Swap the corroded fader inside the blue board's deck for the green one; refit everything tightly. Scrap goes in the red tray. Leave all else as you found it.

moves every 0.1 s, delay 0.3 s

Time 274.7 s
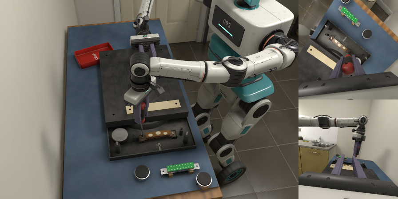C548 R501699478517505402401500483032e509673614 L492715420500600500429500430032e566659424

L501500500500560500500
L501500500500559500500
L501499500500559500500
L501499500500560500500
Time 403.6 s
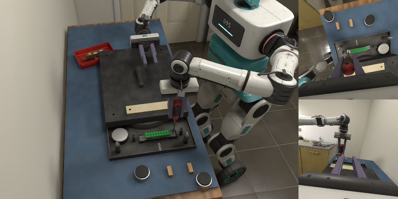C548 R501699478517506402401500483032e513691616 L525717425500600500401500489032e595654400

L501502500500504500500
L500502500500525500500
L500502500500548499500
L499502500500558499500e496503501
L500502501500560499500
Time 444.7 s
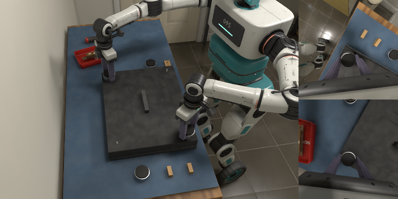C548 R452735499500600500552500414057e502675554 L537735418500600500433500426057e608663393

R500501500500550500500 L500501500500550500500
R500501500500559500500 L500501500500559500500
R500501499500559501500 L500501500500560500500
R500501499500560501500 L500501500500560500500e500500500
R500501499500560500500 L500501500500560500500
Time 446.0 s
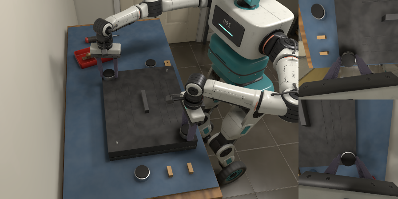C548 R452735500500600501403500526057e503676554 L537735418499600500497500600057e608665393

R498501498500560501500 L501501499499560500500
R498501499500560501500 L501501499499560500500e500499500
R498501499500560501500 L500501499499560500500
R498501499500560501500 L500501499499560500500
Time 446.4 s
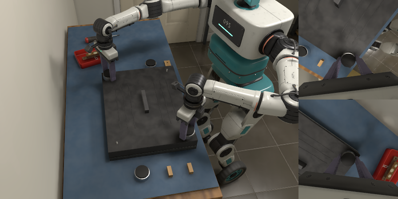C548 R452735500501600500460500592057e503678553 L537735418500600500576500565057e608667393

R498501499501560501500 L500501499499559500500
R498501499501560501500 L500501499499559500500
R498501500501560500500 L500501499500560500500e501498500
R498501500501560500500 L500501499500560500500
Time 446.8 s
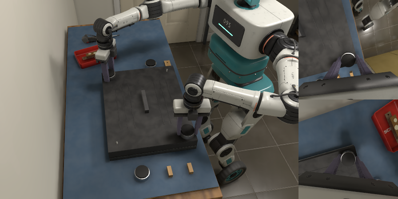C548 R452735499500600500547500588057e503679554 L537735418500600500598500481057e608667393

R498501500501560500500 L500501499500560500500
R499501500500558500510 L500501499500558500510
R499501500500546500506 L500501499500546500506
R499501500500528500500 L500501499500528500500
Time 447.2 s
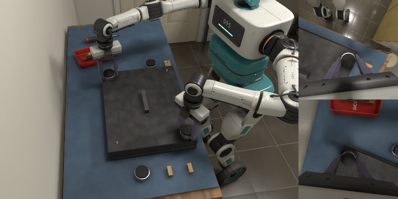C548 R452735499500600500598500519057e503680553 L537735418500600500547500411057e608667393

R499501500500492500500 L500501499500492500500
R500501500500458500500 L500501499500458500500e501496500
R500500500500443500500 L500501499500442501500
R500500500501440500500 L500501499500439500500
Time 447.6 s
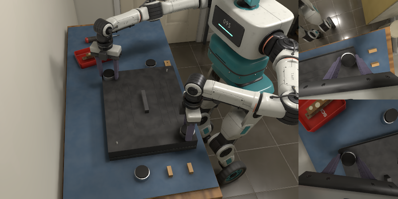C548 R452735499500600500599500483063e503680553 L537735418500600500512500401057e608668393

R500500500501440500500 L499500500500439500500
R500499500500440500500 L499500501500440500500
R499500500499440500500 L500500501500440501500e501496500
R499500500500440500500 L500500500500440501500
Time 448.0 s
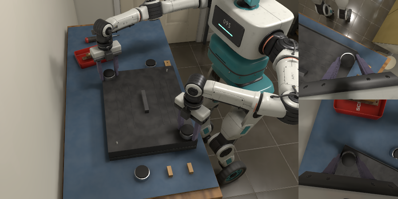C548 R452735499500600501576500565063e503679553 L537735417500600500584499446063e608667393

R500500500500440500500 L500499500500440501500
R500500500500440500500 L500500500500440500500
R500500500500441500500e500503499 L500500500501440500500
R500500500500441500500 L499500500501440500500e501497500
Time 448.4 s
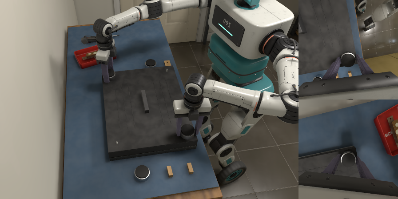C548 R452735499500600500496500600063e503677554 L537735418500600499595500532063e608666393

R501500500500440500500 L500500499500440500500
R500500500500440500500 L500500500500441500500
R500500500500440500500 L500500501500441500500
R500500499500440500500 L500500500500440500500e501497500
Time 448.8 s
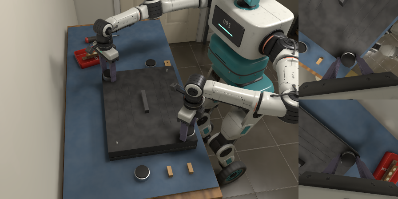C548 R452735499500600500420500560063e502678554 L537735417500600500534500594063e608666393

R500500500500440500500 L500500500500440500500
R500500500500440499500 L500500500500440500500
R500500500500440500500 L500500500500440500500e501497500
R500500500500440500500 L500500500500440500500
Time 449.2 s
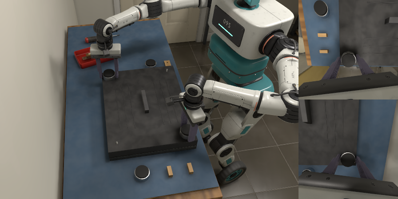C548 R452735499500600500403500475063e502677554 L537735418500600500448500585063e608665393

R500500501500441500500 L500500501500440500500
R500500500500441500500 L500500500500440500500
R500500500500440500500 L500500500500441500500e499496501
R500500500500442500491 L500500500500443500491
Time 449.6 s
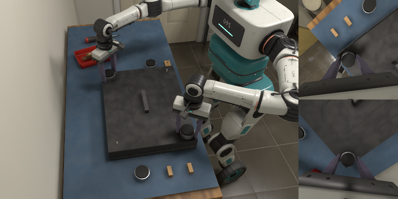C548 R452735499500600500459500409063e502676555 L537735418500600500401500512063e608664393

R500500500500454500500 L500500500500454500500
R500500500500472500500 L500500500500472500500
R500500500500508500500 L500500500500508500500
R500500500500542500500 L500500500500542500500
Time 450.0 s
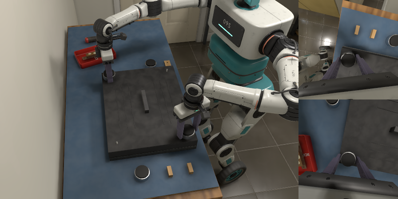C548 R452735499500600500538500408057e502675555 L537735418500600500423500437057e608663393

R500500500500557500496 L500500500500557500496e500499500
R500500499500560500500 L500500500500560500500
R500500499500560500500 L500500500500560500500
R500500499500560500500 L500500500499560500500
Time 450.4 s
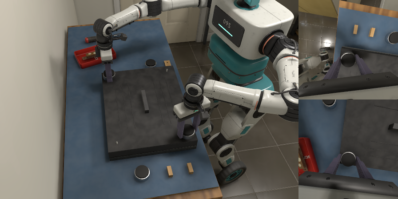C548 R452735499500600500496500400057e502675555 L537735418500600500403500475057e608664393

R500500499500560500500 L500500500499560500500
R500500499500560500500 L500500500500560500500e500500500
R500500499500560500500 L500500500500560499500
R499500498500560500500e502505495 L500500500500560499500
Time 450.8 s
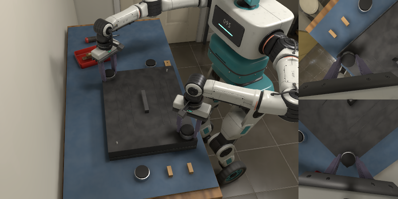C548 R452735500500600500419500441057e502676555 L537735418499600500420500560057e608665393

R499500498500560500500 L500500500500560500500
R499500498499560500500 L500500500499560500500
R499500498499560500500 L500500500499560500500e500499500
R499500498499560500500 L500500499499560500500
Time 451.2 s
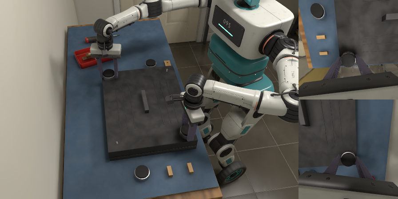C548 R452735500500600501404500526057e502677554 L537735418500600500497500600057e608666393

R498500498500560500500 L500500499499560500500
R498500498500560500500 L500500499499560500500
R498500499500560501500 L500500499499560500500e500499500
R498500499500560502500 L500500499499560500500
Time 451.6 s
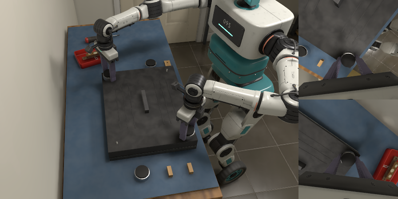C548 R452735500501600501460500592057e503678553 L537735418500600500576500565057e608666393

R498500499500560501500 L500500499499560500500
R498500499500560501500 L500500499500560500500
R498500500500560501500 L500500499500559500500
R498500500500560500500 L500500499500559500500e501498500
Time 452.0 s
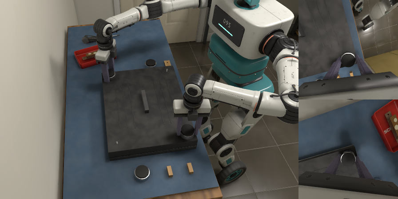C548 R452735499500600500547500588057e503679554 L537735418500600500598500481057e608667393

R498500500500560500500 L500500499500560500500
R499500500500557500510 L500500499500558500510
R499500500500546500506 L500500499500546500506
R499500500500532500500 L500500499500532500500
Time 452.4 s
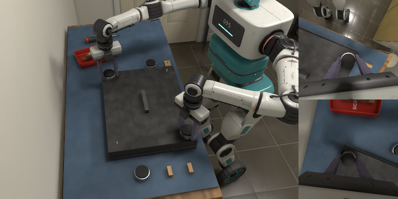C548 R452736499500600500598500519057e503680553 L537735418500600500546500411057e608667393

R499500500501517500500 L500500500500517500500
hold
R500500500500501500500
hold
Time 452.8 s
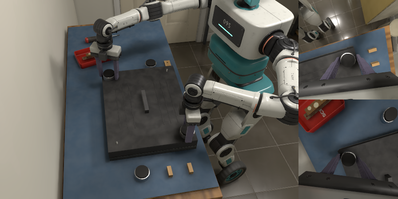C548 R452736499500600500595500469063e503680553 L537735417500600500497500400063e608668393

hold
hold
R500500500500475500500 L500500500500475500500
R500500500500450500500 L500500500500450500500e501496500
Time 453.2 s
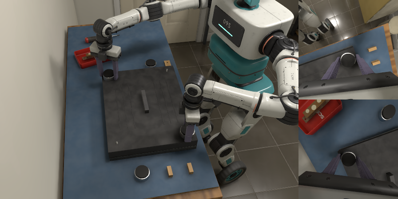C548 R452735499500600500595500468063e503680553 L537735418500600500497500400063e608668393

R500500501500441500500 L500500500500441500500
R500500500500440500500 L500500500500440501500
R500499500500440500500 L500501500500440501500
R500499500500440500500 L500500500500440500500
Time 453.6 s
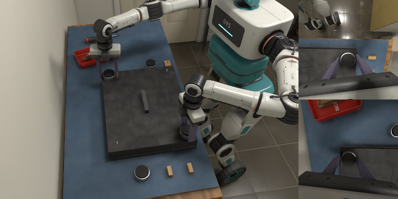C548 R452736499500600500597500525063e503679553 L537735418500600500553500415063e608667393

R500500500500440500500 L500500500501440500500e498496501
R500501500500440500500 L500500501501440500500
R500500500500440500500 L500500500500440500500
R500500500500440500500 L500500500500441500500
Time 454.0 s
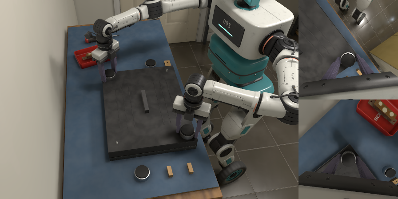C548 R452735499500600500540500592063e503678553 L537736418500600500599500488063e608667393

R500500500500440500500e500502501 L500500500500441500500
R500500500500441500500 L500500500500440500500
R500500500500441499500 L500500500500440500500e501496500
R500500500500440499500 L500500500500440500500
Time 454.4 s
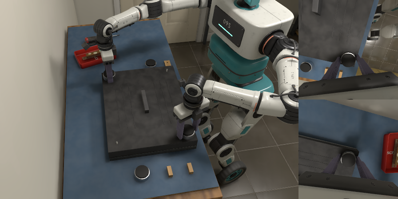C548 R452735499500600500453499588063e503678554 L537736418500600500572500570063e608666393

R500500500500440500500 L500500500500440500500
R499500500499440500500 L500500500500440500500
R500499500499440500500 L500500500500440500500e501497500
R500500500500440500500 L500500500500440500500
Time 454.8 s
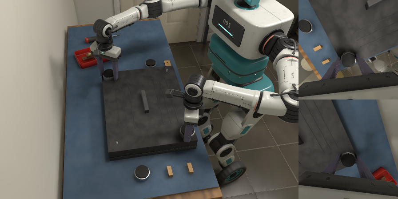C548 R452736499500600501402500519063e502677554 L537736418500600500490500599063e608665393

R500500500500440500500 L500500500499441500500
R500500500500440500500 L500500500499441500500
R500500500500440500500 L500500500500440500500e501497500
R500500500500440500500 L500500500500440501500
